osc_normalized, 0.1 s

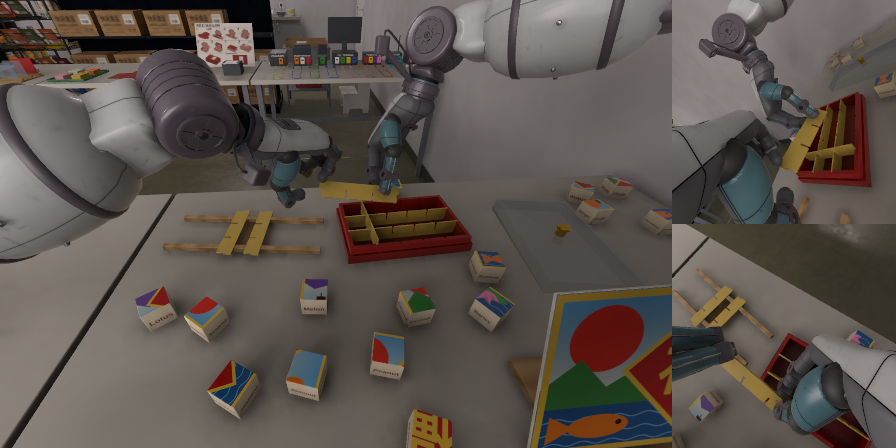R 670 -264 146, -66 33 -67, 72 6 -69, 0, tips 23 50 152, 31 68 155, 7 65 153. L 699 -129 153, 27 -16 -95, -40 88 -27, 20, tips 24 -30 134, 25 -86 135, 9 -55 93. Base. Camera 267 -27 429, 73 -25 -63, -33 -94 0

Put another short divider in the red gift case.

[0.031, -0.020, -0.014, 0.032, -0.102, 0.141, 1.00, 0.000, 0.000, 0.000, 0.000, -0.010, -0.005, 0.000, 0.000, 0.000, 0.067, 0.081, -0.063, 0.056, 0.036, -0.157, 0.66, 0.000, 0.000, 0.000, 0.000, 0.000, 0.000, 0.000, 0.000, 0.000, 0.000, 0.000, 0.000]
